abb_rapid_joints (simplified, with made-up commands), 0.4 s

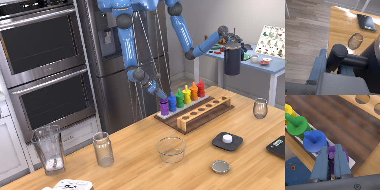R joints 17 7 108 41 -99 117, 527 -202 150, 35 57 -74, 85 -53 0, 13. L joints 30 13 121 25 -76 -16, 598 410 320, 88 4 -47, 7 -100 5, 24. Torso joints 826. Base. Camera 2049 -1092 1049, -81 39 -44, 48 87 -11
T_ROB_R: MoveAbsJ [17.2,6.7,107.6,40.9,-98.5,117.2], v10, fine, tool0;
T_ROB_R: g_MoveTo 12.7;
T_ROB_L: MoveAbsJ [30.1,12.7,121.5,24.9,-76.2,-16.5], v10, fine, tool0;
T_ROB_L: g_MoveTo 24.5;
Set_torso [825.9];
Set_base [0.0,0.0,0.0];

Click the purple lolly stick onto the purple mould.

T_ROB_R: MoveAbsJ [17.4,5.9,104.7,40.6,-95.8,114.7], v50, fine, tool0;
T_ROB_R: g_MoveTo 6.9;
T_ROB_L: MoveAbsJ [30.2,12.9,121.5,25.7,-76.6,-15.4], v10, fine, tool0;
T_ROB_L: g_MoveTo 0.0;
Set_base [0.1,-0.2,0.0];
